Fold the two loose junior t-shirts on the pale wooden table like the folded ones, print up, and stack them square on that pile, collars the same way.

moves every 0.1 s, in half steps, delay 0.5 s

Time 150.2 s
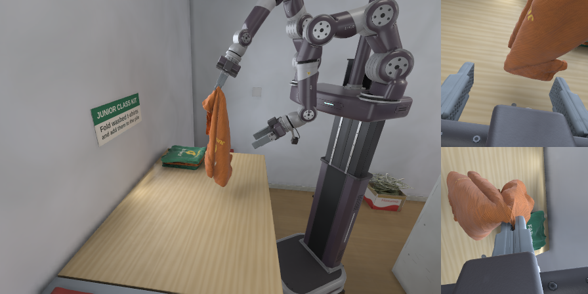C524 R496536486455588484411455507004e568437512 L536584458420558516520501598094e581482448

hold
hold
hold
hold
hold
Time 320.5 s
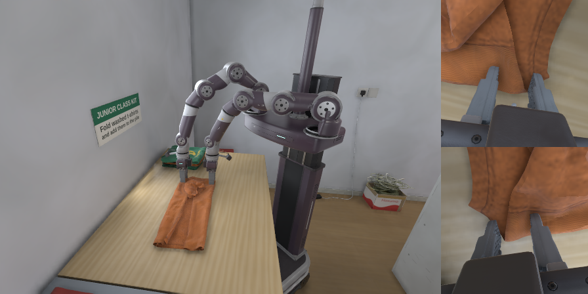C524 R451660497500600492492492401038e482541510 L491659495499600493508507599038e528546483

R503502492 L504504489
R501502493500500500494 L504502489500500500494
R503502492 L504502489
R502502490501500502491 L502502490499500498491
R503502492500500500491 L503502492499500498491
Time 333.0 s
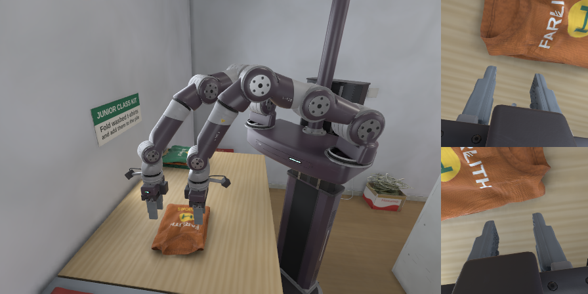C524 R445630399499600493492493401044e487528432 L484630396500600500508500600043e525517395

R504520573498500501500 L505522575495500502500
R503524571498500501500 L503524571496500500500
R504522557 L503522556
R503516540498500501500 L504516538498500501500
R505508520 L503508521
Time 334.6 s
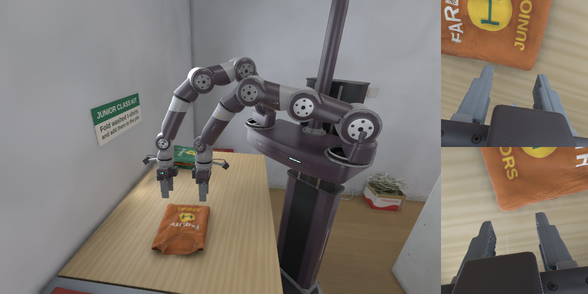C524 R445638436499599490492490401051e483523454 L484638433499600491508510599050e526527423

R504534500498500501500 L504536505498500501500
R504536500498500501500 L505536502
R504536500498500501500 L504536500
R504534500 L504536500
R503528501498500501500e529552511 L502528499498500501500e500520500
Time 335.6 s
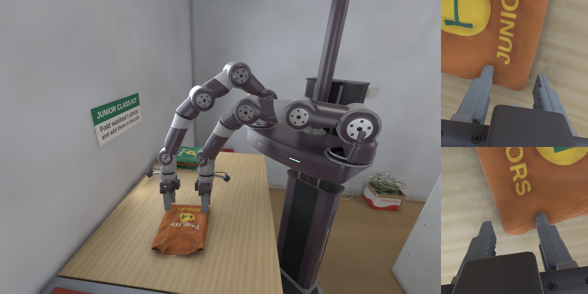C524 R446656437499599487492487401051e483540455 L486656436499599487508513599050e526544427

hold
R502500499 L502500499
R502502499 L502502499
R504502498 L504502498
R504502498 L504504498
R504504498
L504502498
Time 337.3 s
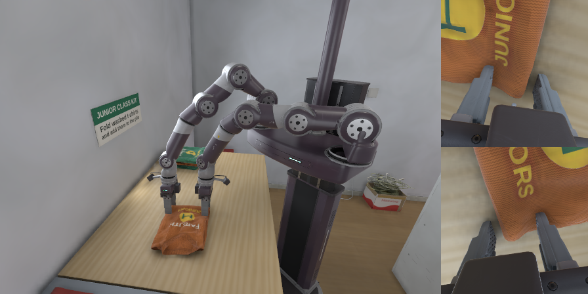C524 R446659437499599486492486401050e486547456 L486659436499599486508514599045e526548427

R502502490 L502502490
R503502492500500500493 L503502492500500500493
R501500493 L503502492
R501502493501500502493 L503504492500500500493
L503502492
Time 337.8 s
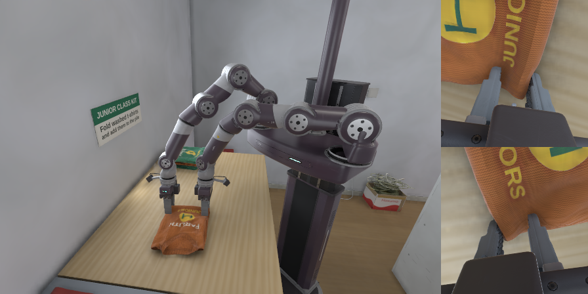C524 R446659434499599486492486401033e486547455 L486659434499599485508515599033e525547426

R503502497500500500492 L504502494502500499492
R503502497500500500492 L503504497500500500492
R503504497502502499495 L503504497500500500495
R504504498502502499495 L503504497500500500495
R504506500500500500500
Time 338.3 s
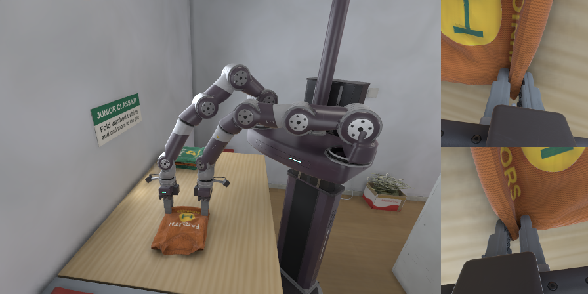C524 R445659432499599486492486401016e486547454 L485659432499599486508514599015e525547425

hold
R503504501
hold
hold
R503494497 L504490494499500498500
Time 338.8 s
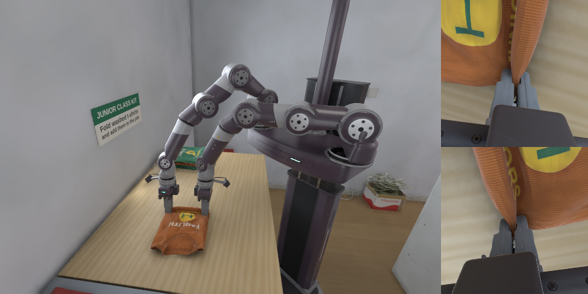C524 R445658432499599487491486401008e486547453 L485658431498599486508514599008e525546425

R501478493500500500500 L502476490
R501460487497500499500 L502458486498498496500
R501446482 L501442482497498497500
R501438478498500501500 L502436479496500502500
R502438475497500503500 L500438476498500505500
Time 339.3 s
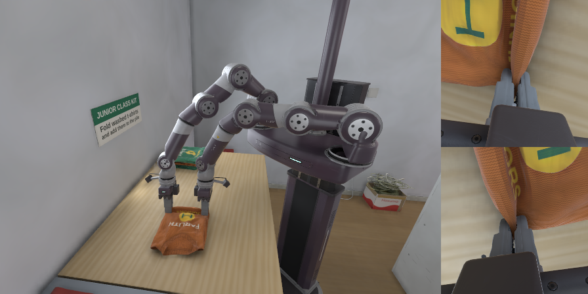C524 R445658432499599486492486401008e486547454 L485658431498599486508514599008e525546425

R500440471497500503500 L501440473499500507500
R497440469497500503500 L499440470499500507500
R499442468498500505500 L499442470499500507500
R499444468498500505500 L499444468498500505500
R499444468 L500444467498500505500
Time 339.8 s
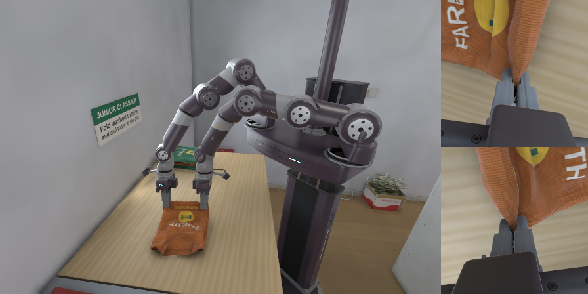C524 R445646428499599484492484402007e488538453 L485646427499599484508516598007e525535423

R498442466497500503500 L500444467499500507500
R498444461497500503500 L500446465
R500446461497500503500 L499446463500500504500
R499448459497500503500 L499448463498500505500
R496450458 L499448463498500505500
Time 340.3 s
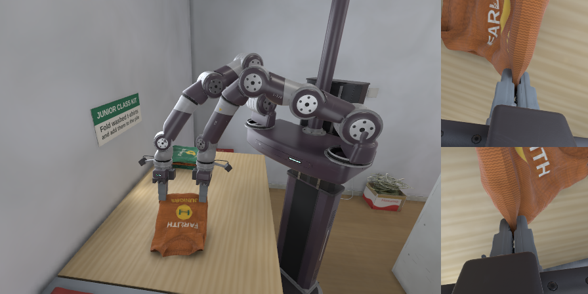C524 R444631419494598482493482402007e493527450 L484630418492598484507517598007e527519418

R497450460497500503500 L498448461500500504500
R499448463498502505500 L498448461500502504500
R499448470 L500450461500502504500
R503448477497506503500 L502448462498504505500
R503448483495512504500 L504448461498512505500
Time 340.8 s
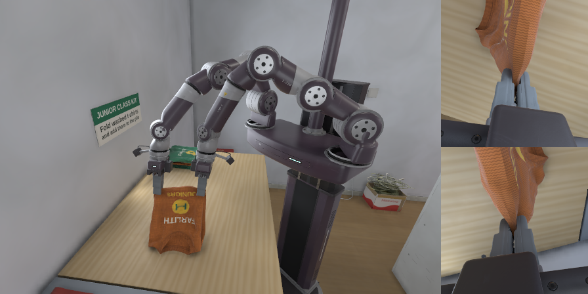C524 R443616409491598480493480402007e496518447 L483616409487598483506518598007e531506411

R506446489495518502500 L505446463498518505500
R509446491495520502500 L505446463498522505500
R510448493495522502500 L504448461496522506500
R510454493495522502500 L504454461496522506500
R510458493495522504500 L502458462495522504500
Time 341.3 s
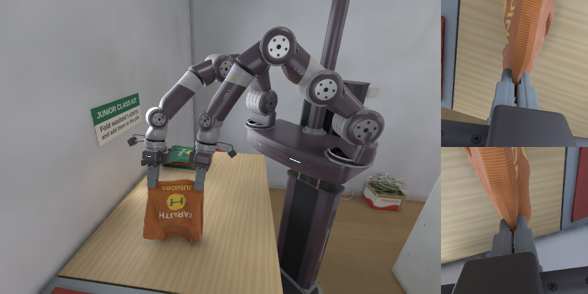C524 R443603401487597479490477403007e500512445 L483602398482597483509518598007e537496404

R510466493496524502500 L502466462495522502500
R507476492496524500500 L501474464494522501500
R505478491493522499500 L500478465494522501500
R506480493493522499500 L497480464494522501500
R506482495495524498500 L493482464492524501500
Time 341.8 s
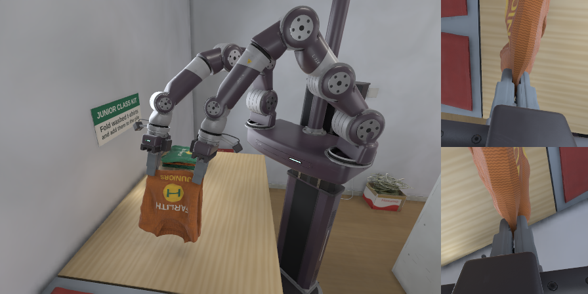C524 R445590399481595477473472408007e506504447 L483589388474595486527521594007e546486397

R508484494495524498500 L491482465492524501500
R507484492493522499500 L488484464491522500500
R506486493493522499500 L488486464493522499500
R505490496495524498500e507504501 L484490465494522501500e495504489
R505492496495522498500 L483494468492522501500
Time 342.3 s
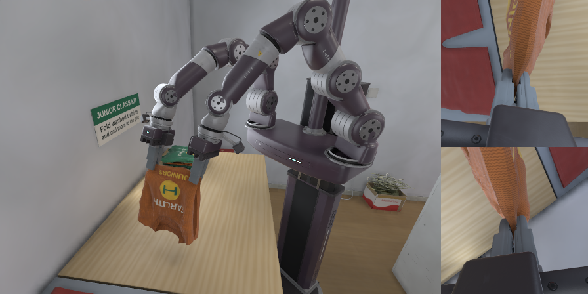C524 R446584397476594476454468418007e510499448 L482583378470594487546527585007e550483392

R504494494495518498500 L487494475494518501500
R503496497496514500500 L492496482496514500500
L496496491
L501498497
hold
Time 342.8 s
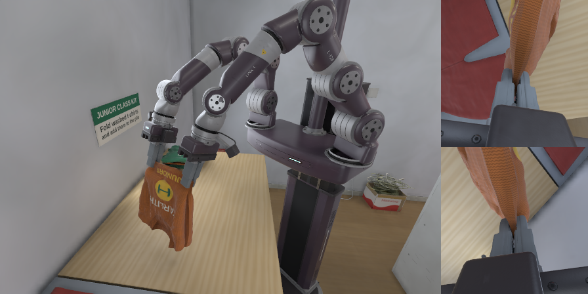C524 R448581395473593476437464431007e512498448 L478580369467594487562532571007e550483387

hold
hold
hold
hold
hold
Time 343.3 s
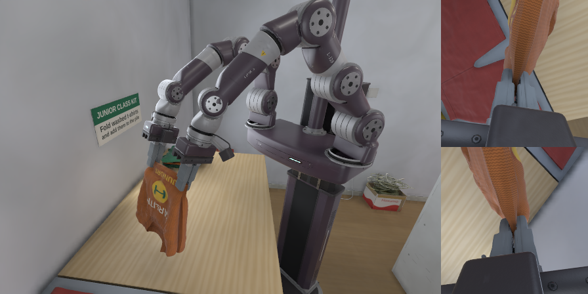C524 R448580394472593476431463437007e513498448 L476580365466593487568534565007e549484385

B500499498
B501496491
B502491480
B502487469
B502482460
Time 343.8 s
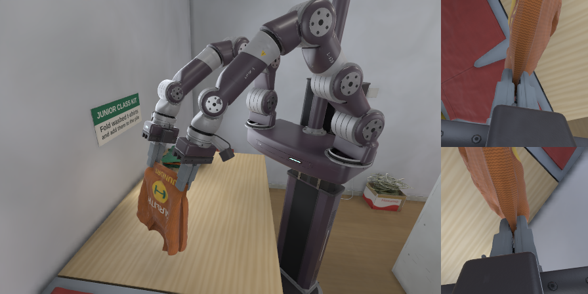C524 R448580394472593476431463437007e513498448 L476580365466593487568534565007e549484385

B503478451
B504474442
B504471435
B504469430
B504467425
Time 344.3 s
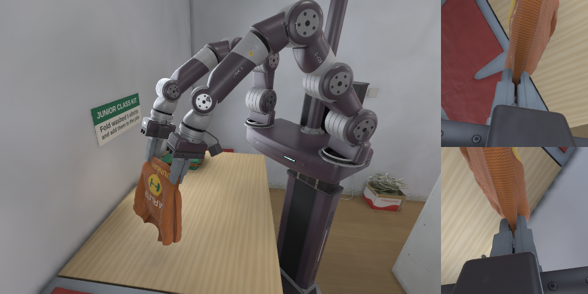C524 R442580406470593479427463442007e511498454 L468580376465593490572534560007e543484389

B504465421
B504464419
B504465419
B504465421
B504466422
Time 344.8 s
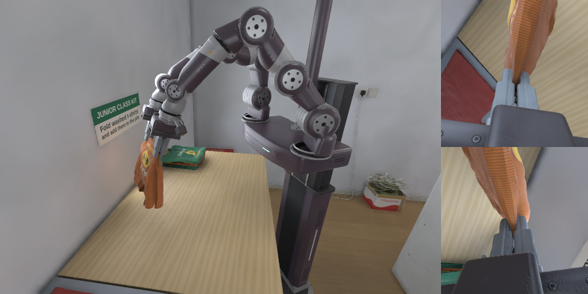C524 R427580452466593486416463461007e506498481 L445580416464593498584534542007e523484411

B504467426
B504470431
B504473438
B503476446
B503479454
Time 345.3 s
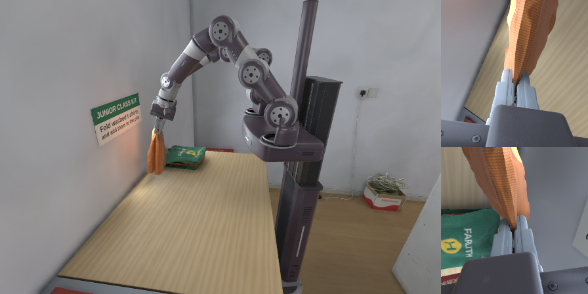C524 R425580514463593496408463487007e508498517 L431580474465593509593534515007e504484445

B502484464
B502489475
B501494485
hold
hold
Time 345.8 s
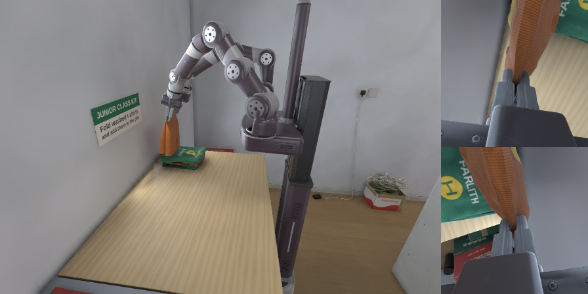C524 R436580561463593505408463509007e518498546 L433580521468593516594534493007e497484477

hold
hold
hold
R503498501
hold
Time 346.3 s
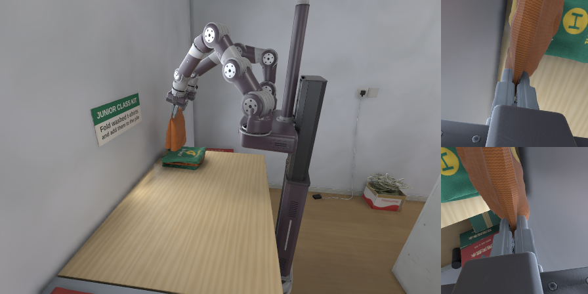C524 R441580573464593507408463515007e523498555 L436580533469593519593534487007e496484488

hold
hold
hold
hold
hold
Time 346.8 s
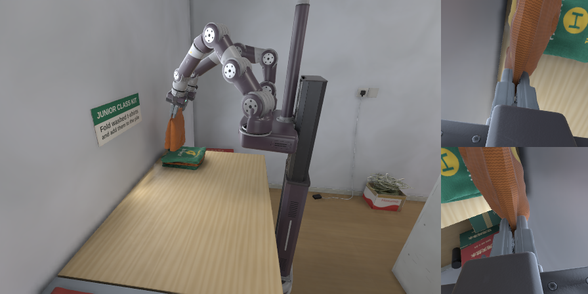C524 R441580573464593507408463515007e523498555 L436580533469593519593534487007e496484488

hold
hold
hold
hold
hold
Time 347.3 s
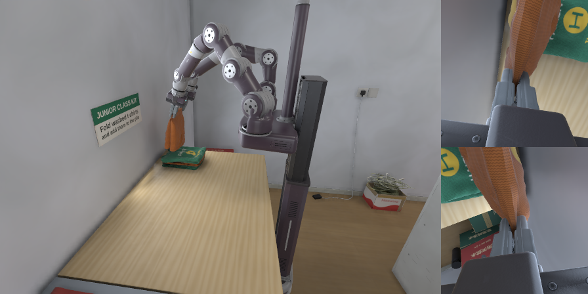C524 R441580573464593508408463515007e523498555 L436580533469593519593534487007e496484488

R492498501 L494498501
R482498504 L484498503
R471500509501498502500 L470500507503498501500
R464502512 L463502510504498500500
R457502513503498501500 L458502510504498500500
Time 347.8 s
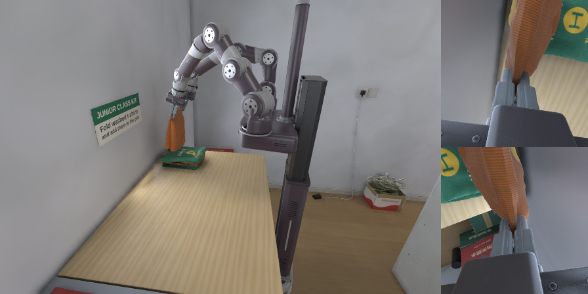C524 R441580573464593508408463515007e523498555 L436580533469593519593534487007e496484488

R458502510503498503500 L460504509504498500500
R462508508503496503500 L462510508
R468516506 L467516504503498503500
R476528504 L477528502
R487536501 L488538499
